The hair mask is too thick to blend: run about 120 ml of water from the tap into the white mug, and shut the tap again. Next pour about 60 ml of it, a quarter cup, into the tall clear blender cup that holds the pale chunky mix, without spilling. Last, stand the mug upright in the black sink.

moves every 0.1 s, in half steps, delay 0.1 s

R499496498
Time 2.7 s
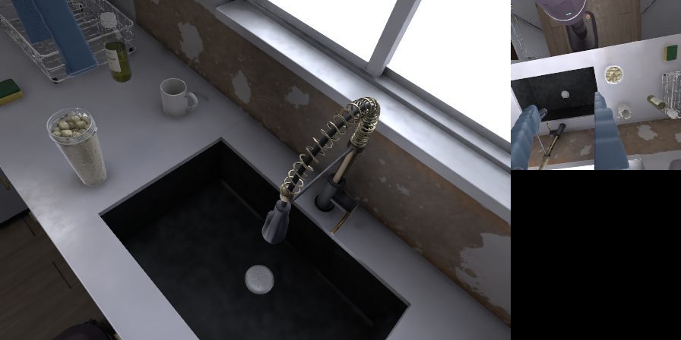C553 R429581365501600500428500569116e399492315

R499500498
R499510496e500514500
R499522496e500526500
R499532496e502536499
R499542498e502542501
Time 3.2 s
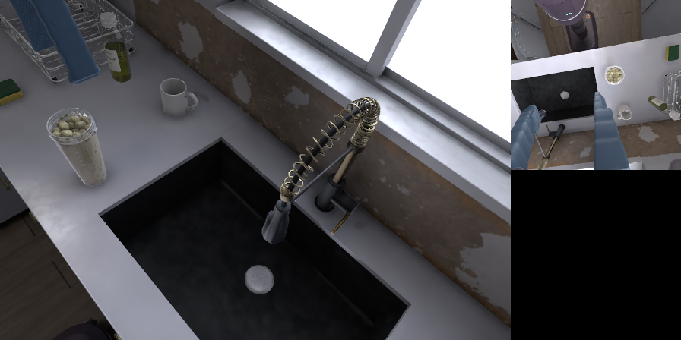C553 R429585365501600500428500569116e399495316

R498548499e501546502
R498542499e501542502
R499534496e500540500
R499536496e500540500
R499538496e500540500
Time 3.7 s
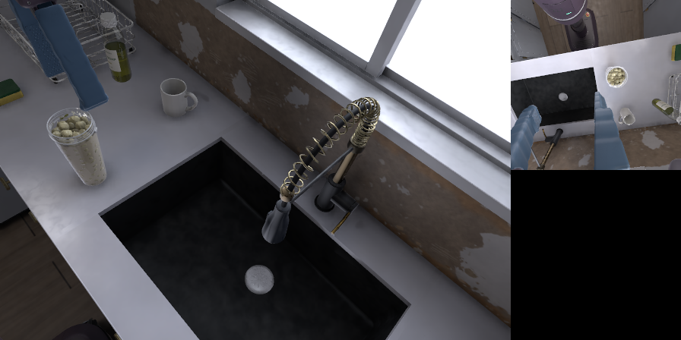C553 R429599365501600500428500569116e399509316

R499536498e501540502
R499538498e502542501
R499538498e502542499
R499534496e500540500
R499534496e500540500
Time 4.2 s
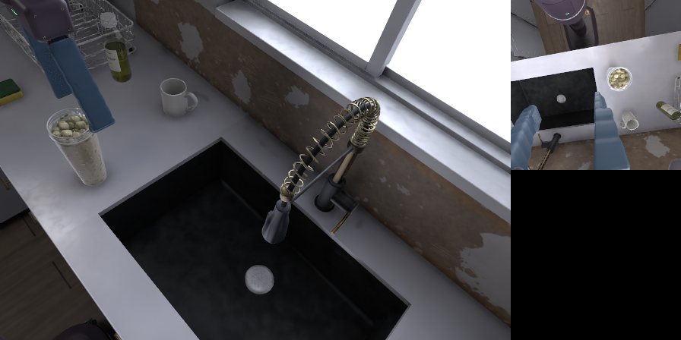C553 R429609365501600500428500570116e399518316

R499538498e500542500
R498538499e501542502
R498536499e500540500
R499526496e502536499
R499514496e502526499
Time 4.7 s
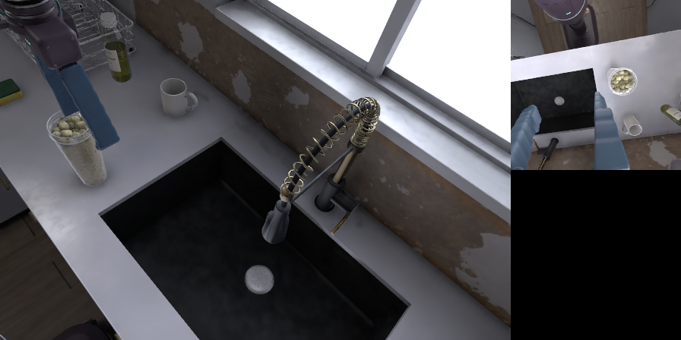C553 R429620365501600500428500570116e399529316

hold
hold
hold
hold
R499498498
R500502506502500499500
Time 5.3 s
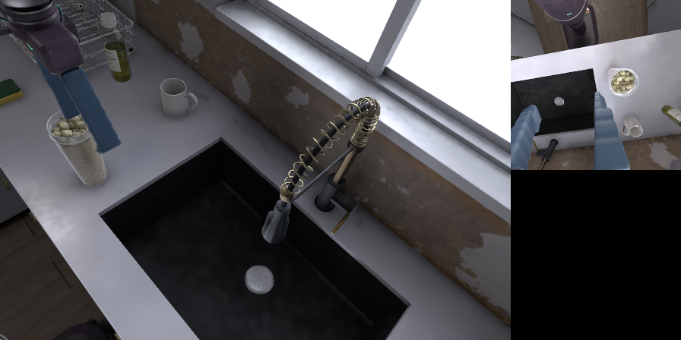C553 R429621365501600500428500570116e399532315

R503512526503500497500
R503524549507502494500
R503534572510506489500
R502540586515508486500
R502546593518508483500
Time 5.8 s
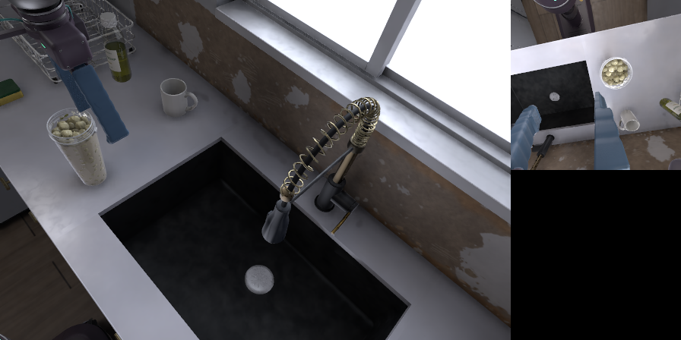C553 R430627378506600505430501572116e398536322

R504544594520510480500
R507540595522510480500
R507540597521510478500
R509542597522512475500
R511544596522512475500
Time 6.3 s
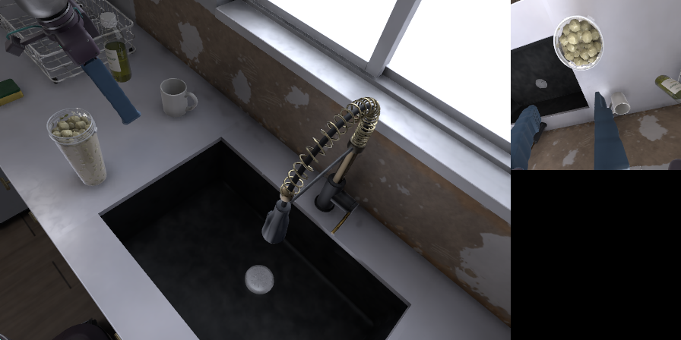C553 R432640404524596517437502578116e391547337

R513540594522510475500
R514542590520510476500
R513542594522510475500
R512544592521508478500
R512544590519508478500e498592554
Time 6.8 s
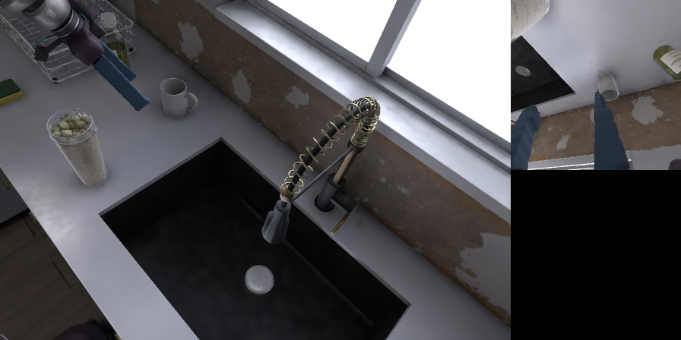C553 R435652431546584527447502585116e383566353

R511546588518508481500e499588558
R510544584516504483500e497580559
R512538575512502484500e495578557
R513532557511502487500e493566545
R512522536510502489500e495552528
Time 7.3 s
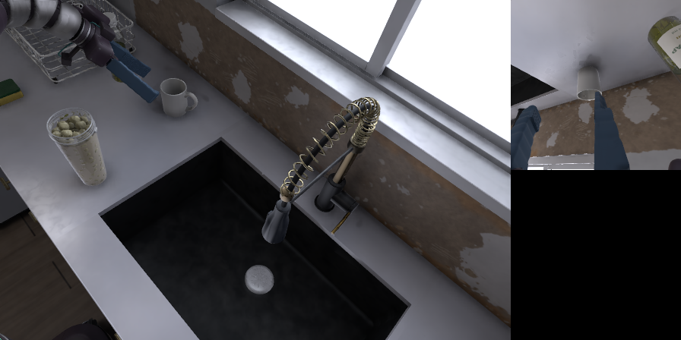C553 R438664453560574531453501588116e385591370

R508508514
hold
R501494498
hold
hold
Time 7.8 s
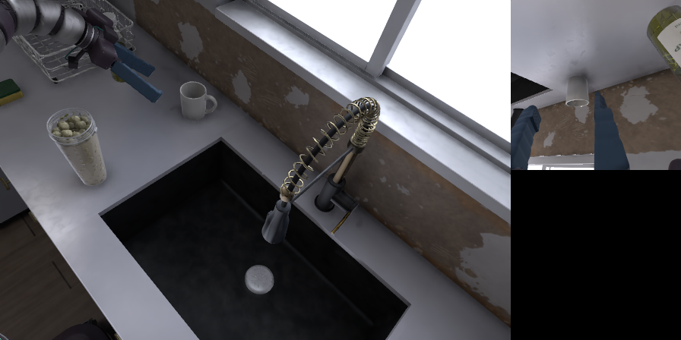C553 R439666457563571533454500589116e384597374

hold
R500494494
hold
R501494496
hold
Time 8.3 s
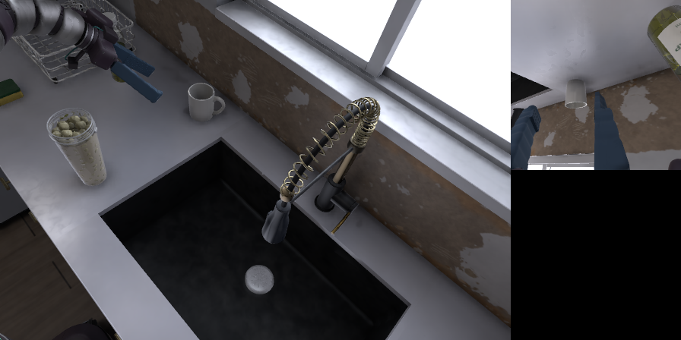C553 R440666457563571533453500589116e384596373

R499496496
hold
R509494494500498500500
R530490488500496500500
R555486481500492500500
R575484478501488502500
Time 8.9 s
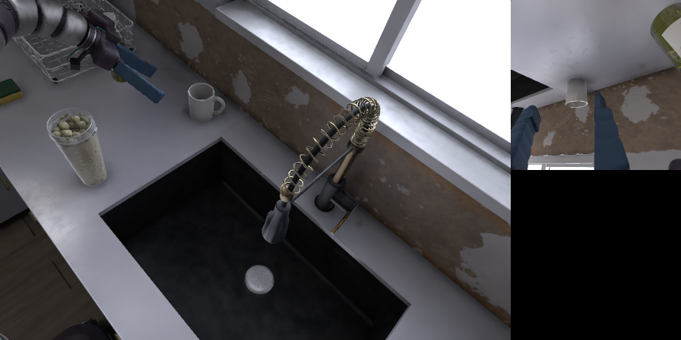C553 R442666456562570534452500588116e385594372

R578492481501488502500
R558502493500490500500
R533512499
R515508500500498500500
R502498499
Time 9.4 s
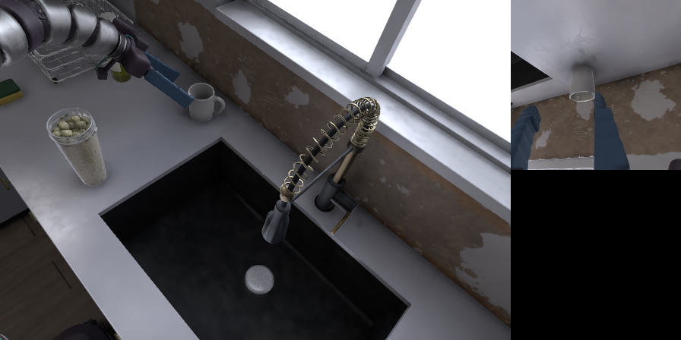C553 R459666453559571539445500583116e397591368

hold
hold
hold
R509516504
R518538512
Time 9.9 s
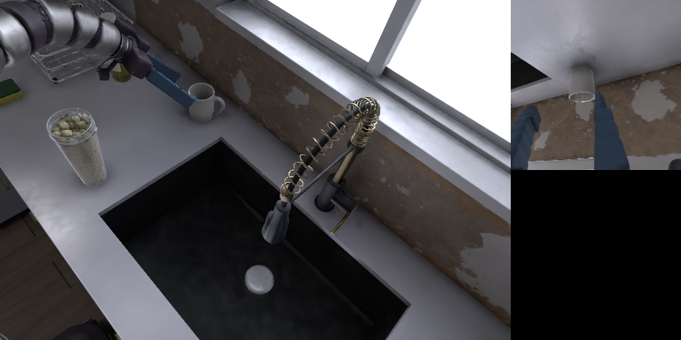C553 R459666454559571539444500583116e397591368

R526558520
R531564523
R534562518
R533552514
R529540509
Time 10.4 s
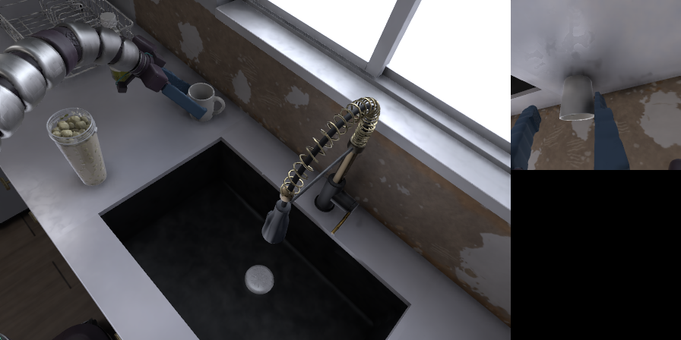C553 R467683459559572538445501583116e405608374

R526528505
R515516500
hold
hold
R501496496500500500460
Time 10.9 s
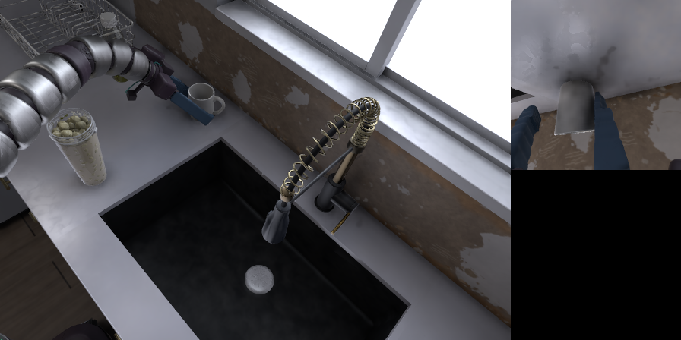C553 R471689461559571539444500583116e409617375

R501498496500500500460
R499496498500500500460
R499496498500500500460
R499498498500500500460
R499498496500500500490
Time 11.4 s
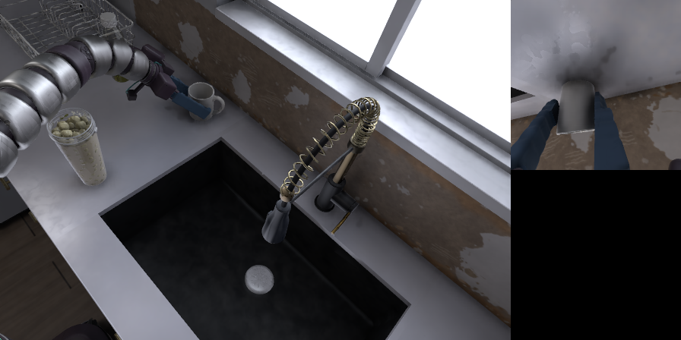C553 R471689461559571539444500583078e409617375

R499494496500500500490
R499478498500500500490
R499460498
R501452496
R499456496
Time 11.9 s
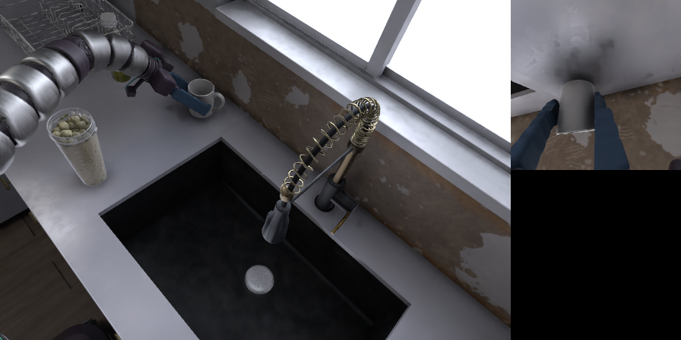C553 R471684461559571539444500583078e409614375

R499472498
hold
hold
R499492498
hold
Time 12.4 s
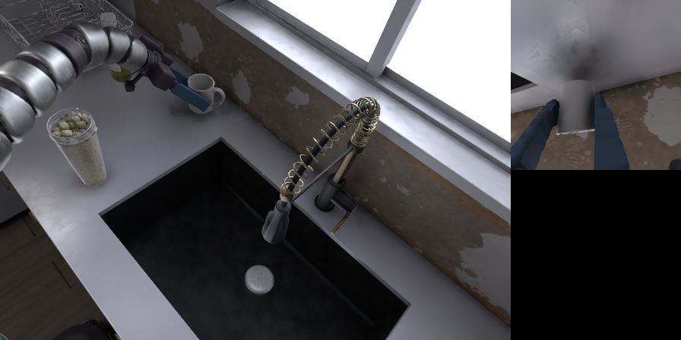C553 R471681461559571539444500583078e408611374

hold
R499492496
hold
R499492498
R499494498
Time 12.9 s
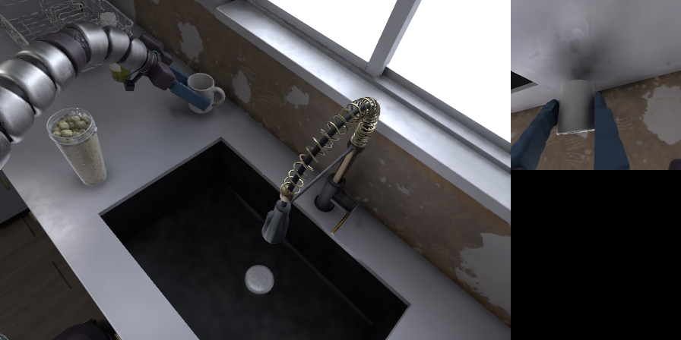C553 R471680461559571539444500583078e408611374

hold
hold
R509486481500502500500
R519480462500504500500
R532480434498508501500
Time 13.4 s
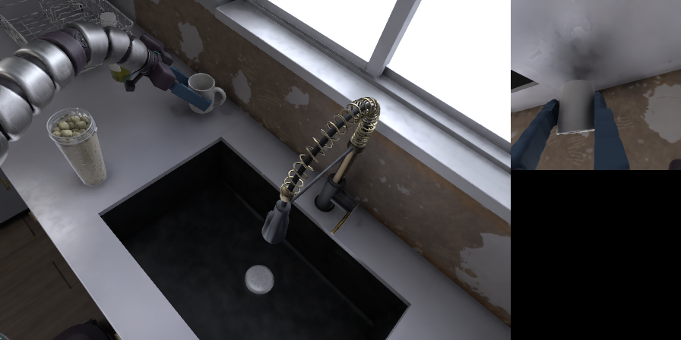C553 R473678458560570540445499584078e409606372

R539486415498514501500
R547490407496516501500
R551494404496518501500
R552502401496520501500
R549504404498520501500
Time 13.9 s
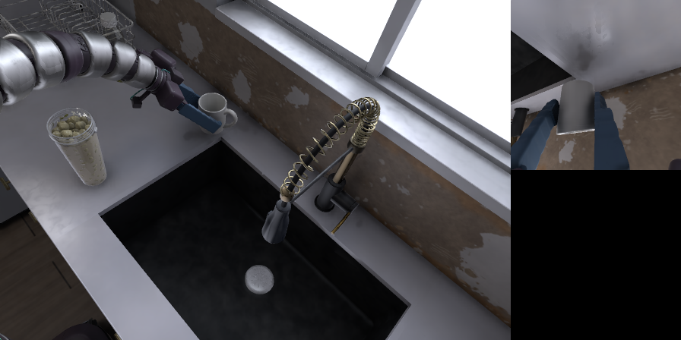C553 R484678435563570532455499589078e411595364

R548512402496520501500
R547514405498522499500
R546520403498522499500
R545524405498522501500
R543532406498524501500
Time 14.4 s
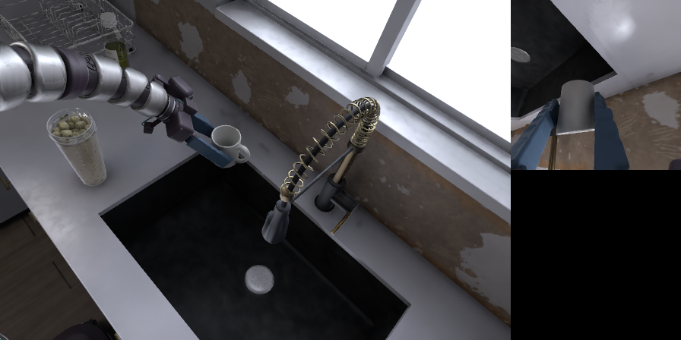C553 R498683410568570520472499596078e415591356

R540538409498522501500
R534544412498522499500
R535548414498522499500
R532552419498522501500
R532554417500522500500
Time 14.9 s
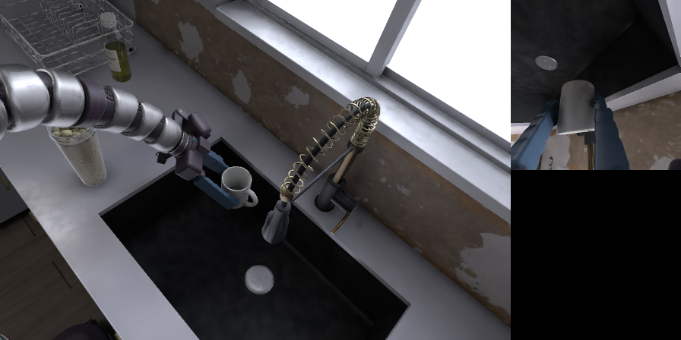C553 R508696386571571505493500600078e422598351

R530558418499520498500
R528560420499520498500
R526560420500520500500
R526562420500518500500
R528560420500516500500
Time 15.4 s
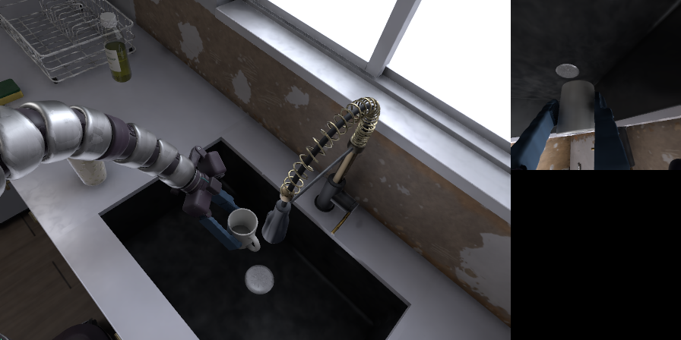C553 R517714363570571491513500599078e431611347

R527560422500516500500
R529560422500516500500
R529558424500514500500
R523556430498510501500
R519544445499508498500
